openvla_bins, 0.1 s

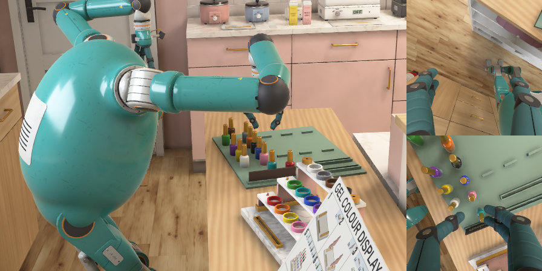R 182 -36 1839, 8 94 35, 99 -2 -17, 34, tips 0 -26 145, 12 25 147, -12 25 147. L -208 -237 2223, 4 94 34, 42 30 -86, 126, tips 0 75 145, 12 -74 147, -12 -74 147. Base. Camera 750, -4 -94 -34

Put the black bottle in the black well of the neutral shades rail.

121 125 149 127 106 121 70 128 128 128 128 128 128 128 128 128 128 128 128 128 128 128 255 128 128 128 128 128 128 128 128 128 128 128 128
